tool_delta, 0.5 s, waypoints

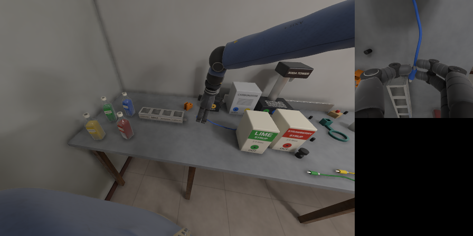R 143 469 548, -12 99 4, -29 0 -96, 7, tips 0 -16 159, 15 14 160, -15 13 161. Base. Head 35 40. Camera 567, 0 65 76, 100 0 0

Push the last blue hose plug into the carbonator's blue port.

R520472477505501543493t500505498i500497498m500494497 B500500500
